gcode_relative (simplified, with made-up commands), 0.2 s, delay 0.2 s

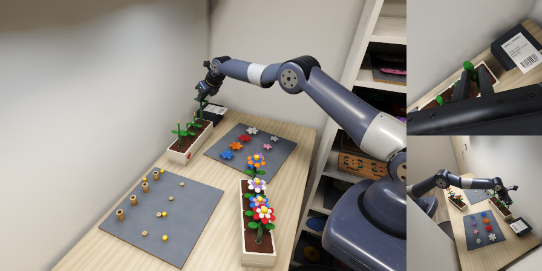R 868 -56 210, 57 0 -82, 0 -100 0, 19. Base. Camera 86 654 733, 60 -56 -57, -68 -73 -1

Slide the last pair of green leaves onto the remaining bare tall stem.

G91 G1 X0.4 Y-0.2 Z-3.1 A0.0 B0.0 C0.0 S9.2
